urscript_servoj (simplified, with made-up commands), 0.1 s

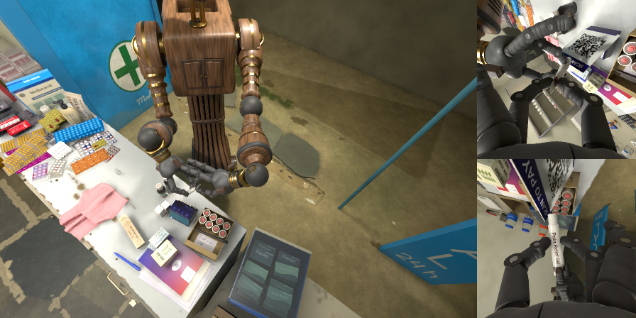R joints 37 -5 101 22 -97 -137, 700 -104 215, 59 45 -67, -76 58 -28, 13, tips 0 -18 145, 23 80 144, 0 13 147, -23 80 144. L joints 74 -9 29 -124 100 72, 715 -60 255, -17 -82 -54, 55 37 -74, 6, tips 0 11 145, 23 -102 129, 0 -13 147, -23 -102 129. Torso joints 789. Camera 1049 -4 978, -51 12 -85, 15 99 5
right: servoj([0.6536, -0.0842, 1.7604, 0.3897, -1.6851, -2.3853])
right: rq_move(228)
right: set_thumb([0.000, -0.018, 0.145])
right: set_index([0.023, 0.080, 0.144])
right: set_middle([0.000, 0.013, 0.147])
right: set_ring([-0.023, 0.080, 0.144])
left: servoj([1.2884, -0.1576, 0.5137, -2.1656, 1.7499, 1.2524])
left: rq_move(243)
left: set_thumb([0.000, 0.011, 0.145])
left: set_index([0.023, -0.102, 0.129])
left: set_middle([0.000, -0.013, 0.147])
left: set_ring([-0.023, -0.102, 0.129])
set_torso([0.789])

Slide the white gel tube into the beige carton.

right: servoj([0.6555, -0.0889, 1.7583, 0.3856, -1.6859, -2.3870])
right: rq_move(254)
right: set_thumb([0.000, -0.012, 0.143])
right: set_index([0.023, 0.079, 0.144])
right: set_middle([0.000, 0.005, 0.144])
right: set_ring([-0.023, 0.079, 0.144])
left: servoj([1.2874, -0.1552, 0.5163, -2.1642, 1.7517, 1.2536])
left: rq_move(255)
left: set_thumb([0.000, 0.006, 0.142])
left: set_index([0.023, -0.100, 0.131])
left: set_middle([0.000, -0.005, 0.143])
left: set_ring([-0.023, -0.100, 0.131])
